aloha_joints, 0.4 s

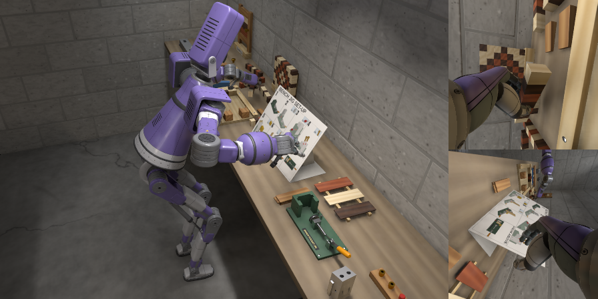R joints 100 117 -81 124 149 -40 -134, 389 -372 1025, 79 0 -61, -1 100 0, 44, tips 15 17 125, 24 76 125, 6 76 125, -10 40 66. L joints 21 62 3 120 23 -54 -8, 515 424 915, 40 60 -70, -87 49 -7, 22, tips 15 -28 124, 24 -64 125, 6 -66 124, -10 -43 55. Torso joints 404. Base. Camera -312 -1477 1966, 26 76 -59, 95 -32 0
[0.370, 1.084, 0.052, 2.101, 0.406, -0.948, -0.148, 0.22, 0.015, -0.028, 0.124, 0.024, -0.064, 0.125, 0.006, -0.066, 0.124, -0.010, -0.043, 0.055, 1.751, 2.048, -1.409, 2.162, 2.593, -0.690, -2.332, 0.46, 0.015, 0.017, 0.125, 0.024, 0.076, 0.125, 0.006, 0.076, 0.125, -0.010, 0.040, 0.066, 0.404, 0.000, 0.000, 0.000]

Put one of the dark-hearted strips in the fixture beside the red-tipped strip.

[-0.191, 1.228, 0.505, 2.098, 0.841, -0.561, -0.498, 0.07, 0.016, -0.041, 0.121, 0.023, -0.057, 0.123, 0.006, -0.060, 0.122, -0.010, -0.043, 0.055, 1.750, 2.048, -1.408, 2.163, 2.592, -0.690, -2.330, 0.46, 0.015, 0.017, 0.125, 0.024, 0.075, 0.125, 0.006, 0.076, 0.125, -0.010, 0.040, 0.065, 0.404, 0.000, 0.000, 0.000]
